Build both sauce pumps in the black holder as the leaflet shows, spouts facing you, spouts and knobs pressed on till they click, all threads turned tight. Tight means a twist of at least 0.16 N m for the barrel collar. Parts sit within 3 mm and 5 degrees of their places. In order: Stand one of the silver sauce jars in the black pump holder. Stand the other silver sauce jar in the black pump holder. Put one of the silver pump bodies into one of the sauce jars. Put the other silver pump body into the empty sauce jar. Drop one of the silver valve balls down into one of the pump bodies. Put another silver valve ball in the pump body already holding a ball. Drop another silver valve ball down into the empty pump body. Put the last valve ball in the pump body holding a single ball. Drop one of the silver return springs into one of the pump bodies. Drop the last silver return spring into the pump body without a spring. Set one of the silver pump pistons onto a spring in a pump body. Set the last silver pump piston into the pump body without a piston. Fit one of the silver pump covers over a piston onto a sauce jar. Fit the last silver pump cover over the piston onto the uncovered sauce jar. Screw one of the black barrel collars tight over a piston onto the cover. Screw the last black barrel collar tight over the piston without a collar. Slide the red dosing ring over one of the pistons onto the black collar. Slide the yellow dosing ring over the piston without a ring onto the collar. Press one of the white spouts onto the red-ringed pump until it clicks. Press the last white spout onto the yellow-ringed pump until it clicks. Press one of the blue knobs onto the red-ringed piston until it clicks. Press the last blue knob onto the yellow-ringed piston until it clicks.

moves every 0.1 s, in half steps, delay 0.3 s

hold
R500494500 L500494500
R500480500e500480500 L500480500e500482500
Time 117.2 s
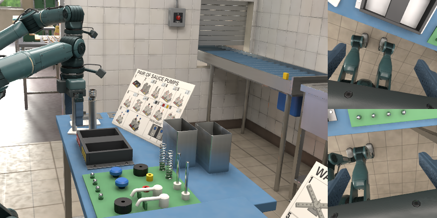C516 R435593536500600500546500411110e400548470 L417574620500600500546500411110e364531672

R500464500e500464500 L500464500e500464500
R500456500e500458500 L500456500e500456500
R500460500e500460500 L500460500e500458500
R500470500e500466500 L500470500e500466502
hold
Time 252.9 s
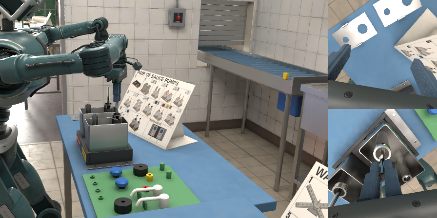C516 R459597608500600500483500401009e453546533 L430591730504599511593500463101e356554740

R500482500 L506550540496432498500
R500462500 L507550537498430498500
R500446498 L511550535498430498500e518496498
R501438492500498500500 L515550533498432498500e520492498
R503442468 L521548530498430496500
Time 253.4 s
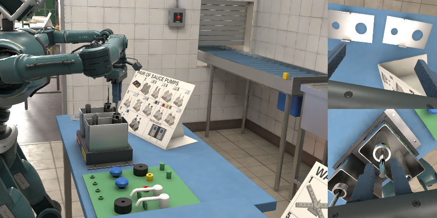C516 R459596608500600500482500402026e453546533 L431605741498600508596500528110e358555740

R507452441500498500500 L524550526497430494500
R511466419500496500500 L528550522498430496500
R511478405500496500500 L534550517498432496500
R513486400500496500500 L539550514499432494500
R513492400500496500500e459508419 L545550512499430494500
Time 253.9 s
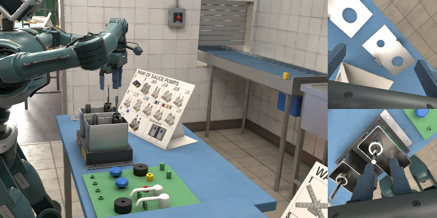C516 R460581601500600500483500401026e450540527 L436619750496600503557500582110e364554740

R511498401498496500500 L551548505500432496500
R511500401498496500500 L552544499500440496500
R513502398500496500500 L542534496500454496500
R513502400500496500500 L530522497502468496500
R509502405 L516510499502484498500
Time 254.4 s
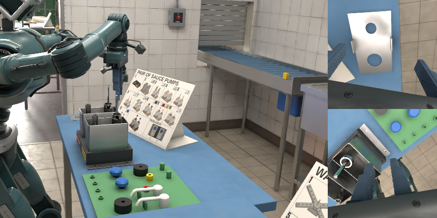C516 R464578574500600500487500401026e440542505 L447633754498600500495500600110e379556737

R510504413498496500500
R508504433
R506502457 L498500500500500500500
R504500478500500500500
hold
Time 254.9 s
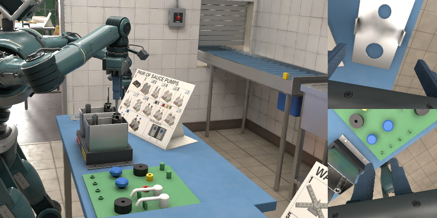C516 R467578548500600500491500400026e426548489 L455639753500600500469500595110e386559735

hold
hold
hold
L493512495500502500500
L487526487e490500505
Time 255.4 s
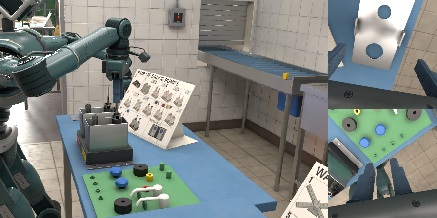C516 R468578542500600500492500400026e423550487 L454639753500600500469500595110e386558735

L480534482500504500500e489502507
L482536482e488504505
Re498496500 L487536487500504500500
L493534495
L498534498
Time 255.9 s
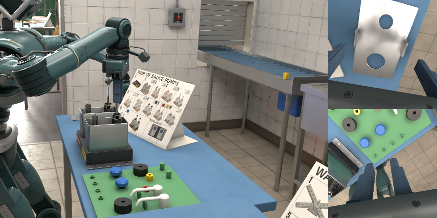C516 R468579542500600500492500400026e423549487 L451645750500600500471500596110e384559735

L500530500
L500516500
L500504500
hold
L500500500500500500470
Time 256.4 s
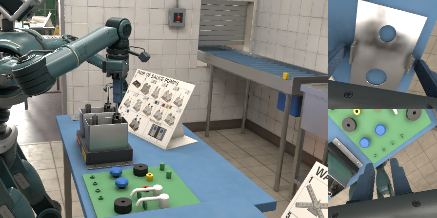C516 R468578542500600500492500400026e423549487 L450653749500600500472500596110e385562735

hold
hold
hold
hold
hold
hold
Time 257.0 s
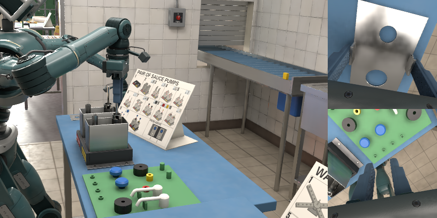C516 R468578542500600500492500400026e423549487 L450653749500600500472500596092e385562735

hold
L500484500
L498464498
L492440499
L480424498
L465412493
L455410488500498500500
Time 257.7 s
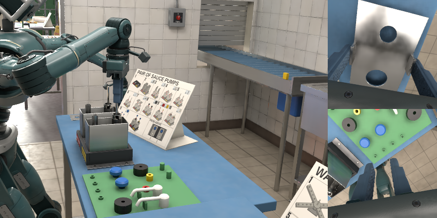C516 R468578542500600500491500400026e423549487 L449648748500600500473500596091e384561736

L448412477
L447416465498498500500
L451420450
L456426438
L465432425498498502500
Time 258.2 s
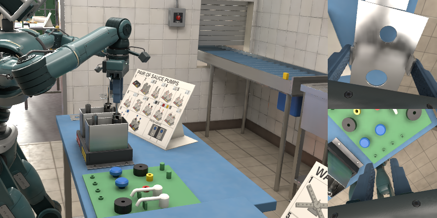C516 R468578542500600500492500400026e423549487 L438625745501600501472499596091e366556739

L474438416
L482444409
L489450405
L497454400498498500500e528472497
L501460398
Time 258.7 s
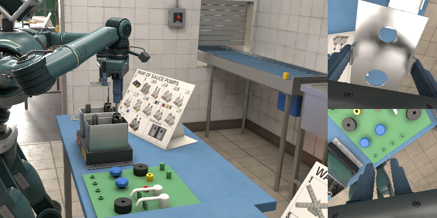C516 R468578542500600500491500400026e423549487 L428606726500600501470500595091e354557740

L505462397
L507466395
L512470392
L514472394
L514474394e579446469
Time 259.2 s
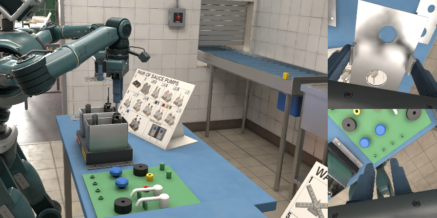C516 R468578542500600500492500400026e423549487 L428595699500600501469499595091e363550739

L516476392496498500500e579444461
L520478392e584448450
L522480394e585454442
L522482392e582456434
L524484391e578460427
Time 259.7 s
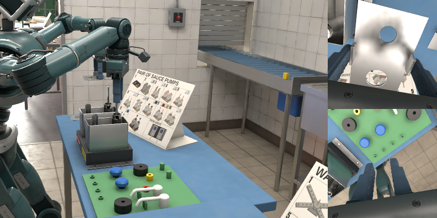C516 R468578542500600500492500400026e423549487 L431588671500600501468500595091e383536732

L524486393e573464421
L524488393e569470415
L527490395e562478412
L529494395e556484409
L529496395498498500500e552490405
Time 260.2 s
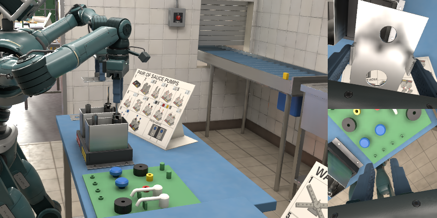C516 R468578542500600500492500400026e423549487 L438583643500600501468499595091e405524713

L529500397e546494405
L527508403e538502410
L525518417e531510421
L517526446e521514448
L509534471e514514473
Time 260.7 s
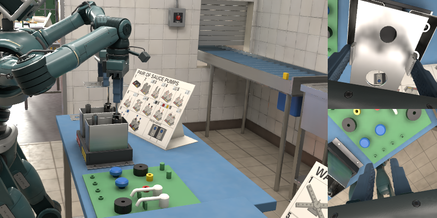C516 R468578542500600500492500400026e423548487 L446583615500600501467499594091e420520688

L503546490
L502554498
L500560500
L500560500
L500552500
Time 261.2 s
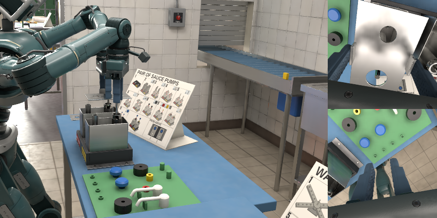C516 R468578542500600500492500400026e423549487 L448592604500600500467500594091e426524675

L500540500
L500522500
hold
hold
hold
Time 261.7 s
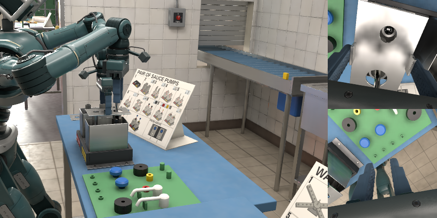C516 R468578542500600500492500400026e423549487 L449606604500600500467500594091e429531674

L496502502
L492508501500498500500
L494510501
L498510500
L500506500
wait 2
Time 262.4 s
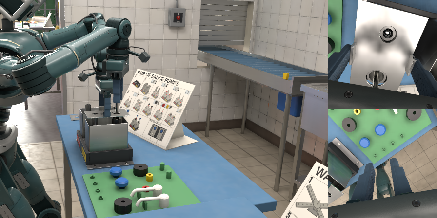C516 R468578542500600500492500400026e423549487 L448608605500600500467500594091e430531674

L500512500
L500526500
L500526500
L500518500
hold
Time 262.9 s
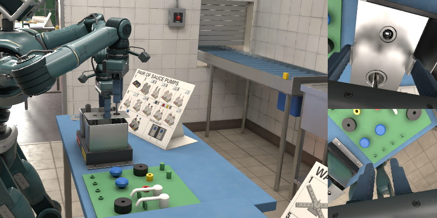C516 R468578542500600500492500400026e423549487 L448610605500600500466500594091e430532674

L500502500500500500516
L500502500
hold
hold
L500496500
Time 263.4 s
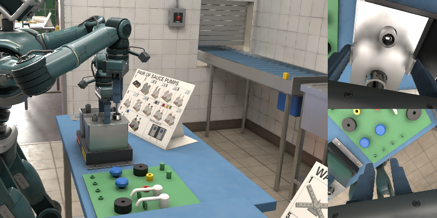C516 R468578542500600500492500400026e423549487 L448614605500600500466500594094e431534674

L500480500
L498460502
L495440512
L489430531
L481434558500502500500
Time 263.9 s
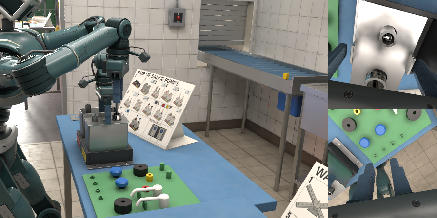C516 R468578542500600500492500400026e423549487 L448613605500600500466500594107e431534674

L475446581
L472458593500504502500
L475466599
L477474600500504500500e442492590
L479478602502504500500
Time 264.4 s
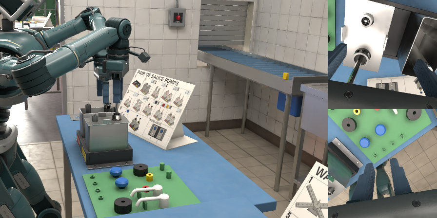C516 R468578542500600500492500400026e423549487 L444596616501600500467501594107e423525687

L482480606502504500500
L484482608
L488484608502504502500
L490486607502504502500
L490488609
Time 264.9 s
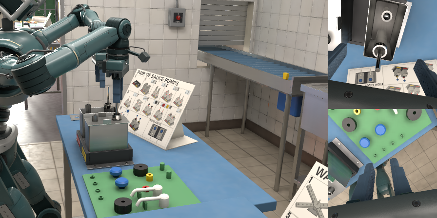C516 R468578542500600500492500400026e423548487 L438589644501600499471501596107e407525713

L492488609502504500500e422530549
L494490609e423530541
L496490611502504500500
R500500500 L496490611
L498490611502502502500
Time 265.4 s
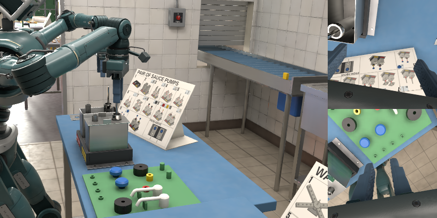C516 R468578542500600500492500400026e423549487 L434584673500600499474501597107e385533730

L498492611502504502500
L498494611
L498494611502504500500
L498494611
L498494611502504500500
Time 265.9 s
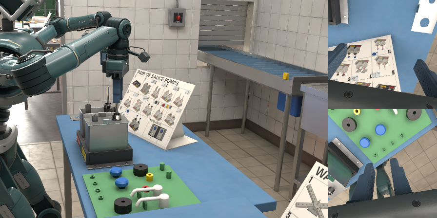C516 R468578542500600500492500400026e423549487 L433581702500600499478501597107e369543738

L498494611e486502501
L498494607502502502500
L497496599502502502500
L497498575502502500500
L499498552504502500500
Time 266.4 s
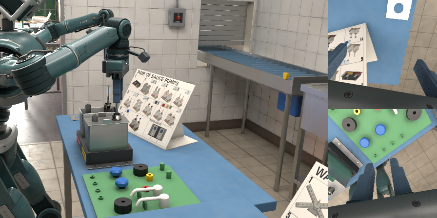C516 R468578542500600500492500400026e423549487 L433580732500600499481501598107e362548739

L501498528
hold
hold
L500500500500500500500
hold
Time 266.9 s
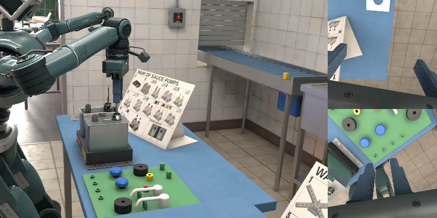C516 R468578542500600500492500400026e423549487 L432579749500600500483500599107e362548739

B499496504
B498488511
B497481518
L500498496 B496475523
B496471527
B496468529
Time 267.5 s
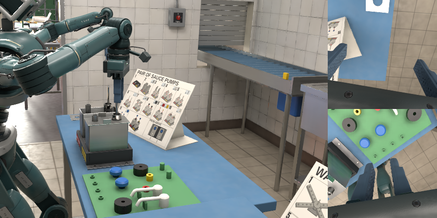C516 R469578542500600500493500400026e424549486 L430579749500600500481500598107e360548737

B496469528
B496472526
B496477522
B497484515
B498492508
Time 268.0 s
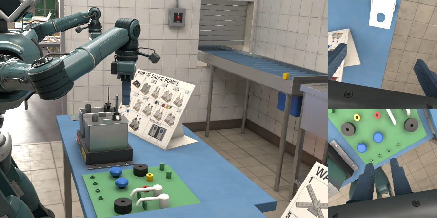C516 R476579537500600500503500400026e437549477 L416578739500600500472500596107e348548721

hold
hold
hold
hold
hold
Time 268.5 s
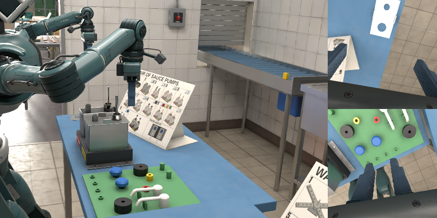C516 R479579535500600500508500400026e443549474 L410578734500600500467500594107e342548712

L500518500
L500538500
L500562500
L502578500
L500592500
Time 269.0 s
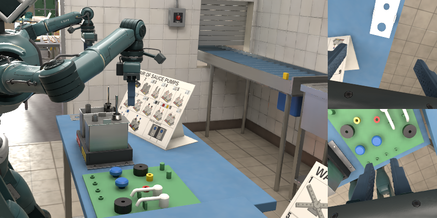C516 R479579536500600500508500400026e443549474 L410580734500600500467500594107e341548713

L500596500
L500598500
L502596500
L502598500
L502596498502500500500
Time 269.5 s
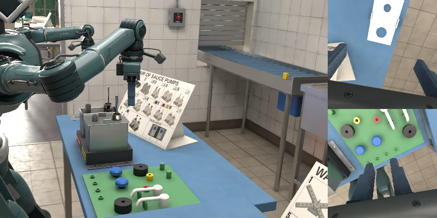C516 R479578536500600500508500400026e443549474 L410602734500600500467500594107e338554713

L500590498
L500582500e514504501
L500562500e514502501
L502542500e512500499
L500520500
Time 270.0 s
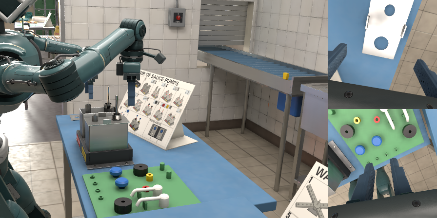C516 R479578536500600500508500400026e443549474 L410628734499600500467500594107e340557713

hold
L500500500
hold
L498502500
L490512497
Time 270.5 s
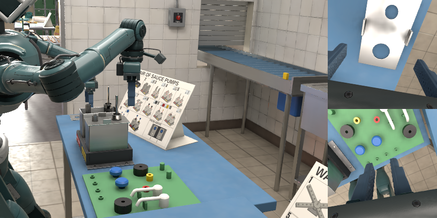C516 R479579536500600500508500400026e443549474 L410638734500600500467500594107e342558714

L480524496
L473534494500502500500
L473538492
L482538496
L492536499
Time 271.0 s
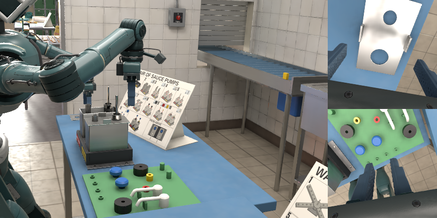C516 R479578536500600500508500400026e443549474 L407642733500600500467500594107e341558713

L498532500
L500528500
L500518500
L500506500
hold
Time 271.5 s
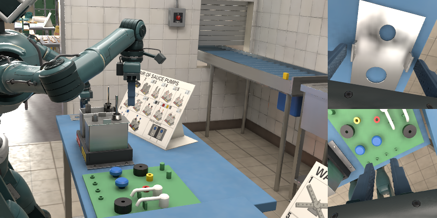C516 R479579536500600500508500400026e443549474 L404652732500600500468500595107e340560713

L500498500502500500472
hold
L500500500500500500500
hold
hold
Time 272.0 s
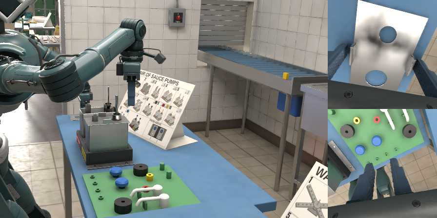C516 R479579536500600500508500400026e443549474 L404653732500600501468499595101e341560713

hold
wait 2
L500482500
L502462496
L507438485
L510420473
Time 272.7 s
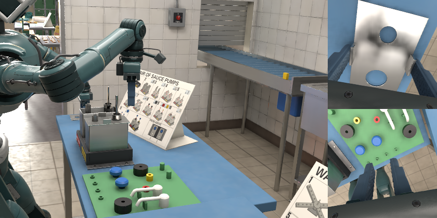C516 R479579536500600500508500400026e443549474 L403653732500600501468499595091e341560713

L514412457
L521414440498500500500
L526420429
L527424423
L529428417
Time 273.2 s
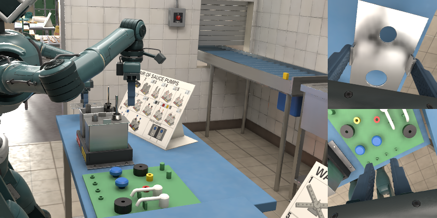C516 R479578536500600500508500400026e443549474 L406634725500600501468499595091e335559712

L530432413
L532436413498500500500
L532438411
L534440409e553468503
L534442407e564458498
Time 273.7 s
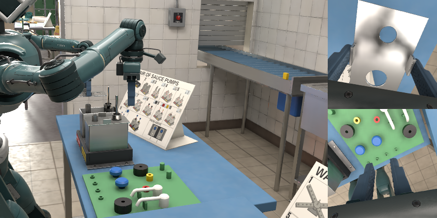C516 R479578536500600500508500400026e443549474 L414614703500600501468499595091e338556713

L534446407
L534450405
L533452403498500498500
L533452403
L533456403498500500500e581452468
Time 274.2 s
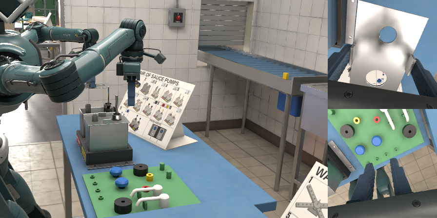C516 R479579536500600500508500400026e443549474 L422598678500600501468499595091e354547713

L535460402e581448461
L533468403
L532480409
L524500434
L514522459
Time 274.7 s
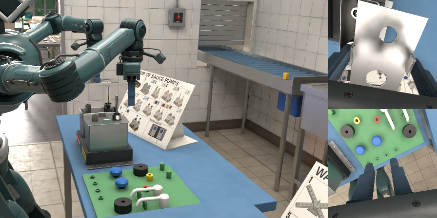C516 R479578536500600500508500400026e443548474 L432587652500600501467499595091e376535706

L506542481
L502556496
L500562502
L500562502
L500554500
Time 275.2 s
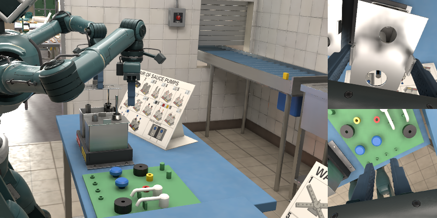C516 R479579536500600500508500400026e443549474 L436592638500600501467499595091e390532698

L500544500e506514501
L500524500e502504500
hold
hold
hold
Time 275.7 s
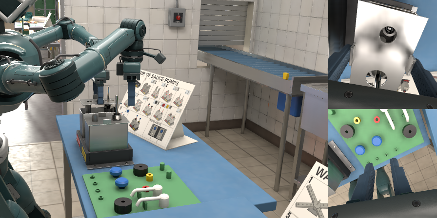C516 R479578536500600500508500400026e443548474 L436606639500600500467500595091e392539699

L494502501
L488506501500498500500
L490510501
L496512500
hold
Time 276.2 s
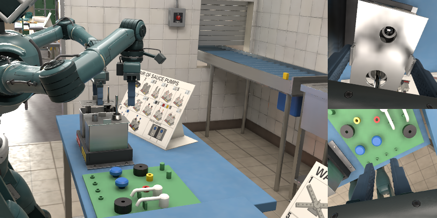C516 R479579536500600500508500400026e443549474 L435607639500600500467500594091e392539699

hold
hold
R501514508500502500540 L500514500
R504532520500504500540 L500526500
R507554532500506500540 L500526500
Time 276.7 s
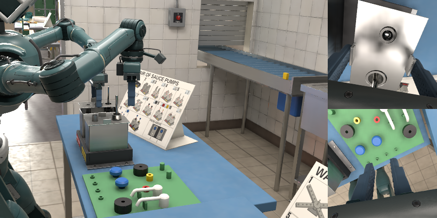C516 R479579536500600500508500400026e443549474 L434609639500600500467500594091e392540699

R510568539500508500534 L500518500
R510578543500510500500 L500510500
R508584547500510500500 L500504500500500500516
R509584549500510500500
R511584549500510500500e527520534 L500498500
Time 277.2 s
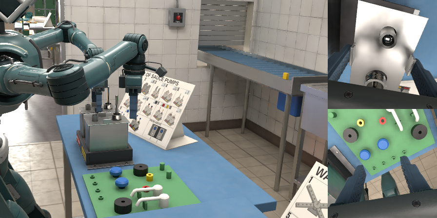C516 R480591543500600500503500400061e446551477 L434614639500600501467500594091e393542699

R511584549500510500500e528518538 L500478500
R510584547500510498500 L498458502498502500500
R510584547502512498500 L493442513498514500500
R510582547502512500500 L488432525500532502500
R510578545500510500500 L482440544502550504500
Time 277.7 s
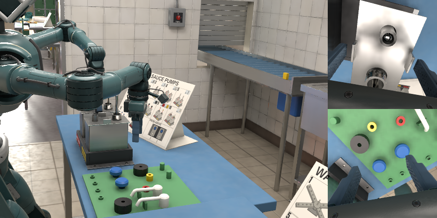C516 R483615557499600499493499400072e454557486 L434611639500600500467500594107e393542699

R508570541500508500500 L479454556500564504500
R507554533500506498500 L476464562500572504500
R504536522502504498500 L476470562502572504500e448504523
R501518510 L476472562504574504500e449504519
L476474562504572504500e451506516
